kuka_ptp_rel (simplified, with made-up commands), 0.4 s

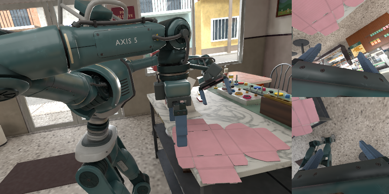R joints 20 114 -4 124 119 -91 30, 295 -379 330, 0 0 -100, 0 -100 0, 110. L joints 96 29 -98 81 -48 52 -96, 532 -12 261, -1 -73 -68, 73 -47 50, 110. Torso joints 444. Base. Camera 245 -745 530, -4 95 -30, 99 1 -11

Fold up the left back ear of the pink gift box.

R: PTP_REL {A1 0.00, A2 -0.05, A3 -0.02, A4 -0.01, A5 -0.05, A6 -0.02, A7 0.00}
L: PTP_REL {A1 -1.89, A2 2.21, A3 1.06, A4 -1.53, A5 -19.09, A6 16.10, A7 -20.49}
